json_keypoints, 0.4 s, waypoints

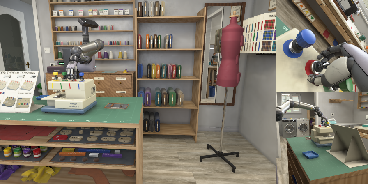R 197 -695 225, 0 0 -100, -8 -100 0, 38, tips 13 14 105, 20 65 105, 5 65 105, -9 34 55. Base. Camera 722 -1871 388, -7 98 -21, 100 8 0
{"arm": {"points": [196.7, -694.7, 344.5, 198.8, -665.8, 224.5, 194.4, -724.1, 224.6], "thumb": [13.1, 13.6, 104.7], "index": [20.0, 64.8, 105.5], "middle": [4.9, 64.5, 105.4], "ring": [-8.7, 34.1, 55.0]}, "base": [0.0, 0.0, 0.000]}

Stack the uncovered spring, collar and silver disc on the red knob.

{"arm": {"points": [196.7, -694.5, 344.5, 198.3, -671.6, 224.5, 194.7, -718.2, 224.6], "thumb": [12.1, 19.5, 104.7], "index": [20.1, 57.6, 105.5], "middle": [4.9, 59.5, 105.4], "ring": [-8.7, 34.1, 55.1]}, "base": [-0.1, 0.0, 0.000]}
